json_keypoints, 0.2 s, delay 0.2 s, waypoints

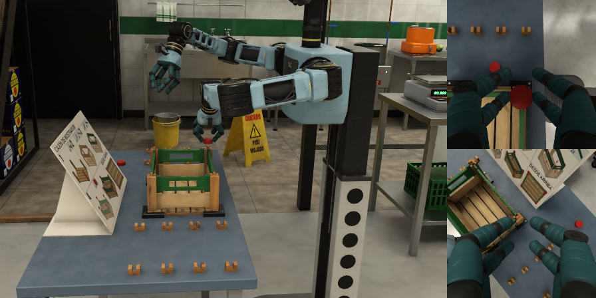R 543 -152 339, 32 38 -87, 77 -64 0, 20, tips 19 -18 131, 19 18 131, -19 18 131, -19 -18 131. L 378 -113 174, 0 -54 -84, -100 0 0, 25, tips 19 21 131, 19 -20 131, -19 -23 131, -19 22 131. Base. Camera 513 1590 665, -11 -95 -30, -99 11 2
{"right": {"points": [504.5, -197.6, 443.2, 527.7, -138.7, 339.3, 558.6, -164.6, 339.3], "thumb": [18.5, -18.4, 130.8], "index": [18.6, 18.1, 131.1], "middle": [-18.6, 18.4, 131.0], "ring": [-18.6, -18.3, 131.1]}, "left": {"points": [378.2, -49.0, 275.0, 355.3, -113.4, 173.8, 400.3, -113.6, 173.8], "thumb": [18.9, 20.9, 131.3], "index": [18.6, -20.3, 130.9], "middle": [-18.6, -22.6, 131.5], "ring": [-18.6, 22.3, 131.1]}, "base": [0.0, 0.0, 0.000]}

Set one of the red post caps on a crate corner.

{"right": {"points": [504.4, -197.4, 443.3, 527.5, -138.6, 339.3, 558.6, -164.6, 339.4], "thumb": [18.5, -17.8, 130.9], "index": [18.6, 17.7, 130.8], "middle": [-18.6, 17.6, 131.2], "ring": [-18.6, -17.9, 131.2]}, "left": {"points": [378.2, -48.1, 269.8, 355.2, -112.2, 168.5, 400.0, -112.4, 168.3], "thumb": [18.9, 20.8, 131.3], "index": [18.6, -20.2, 130.9], "middle": [-18.6, -7.5, 127.5], "ring": [-18.6, 8.2, 127.0]}, "base": [0.3, 0.0, 0.000]}
